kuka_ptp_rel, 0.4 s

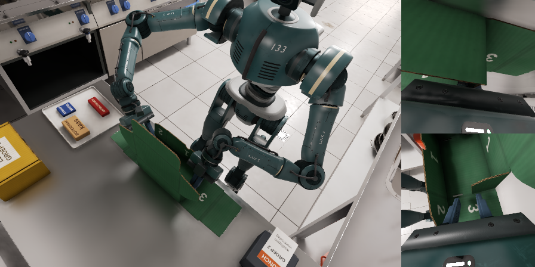R joints 68 51 -85 92 109 -53 117, 482 -141 51, 4 63 -78, 100 0 5, 37. L joints 40 28 -61 109 17 -88 64, 496 100 34, 57 2 -82, -3 100 0, 2. Torso joints 460. Base. Camera 798 281 806, -51 -33 -79, -67 73 13

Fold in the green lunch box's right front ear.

R: PTP_REL {A1 -2.99, A2 12.96, A3 1.50, A4 8.87, A5 2.64, A6 -2.02, A7 -4.23}
R: GRIP(17.7)
L: PTP_REL {A1 0.01, A2 0.01, A3 0.02, A4 -0.08, A5 0.05, A6 0.07, A7 -0.03}
L: GRIP(0.0)
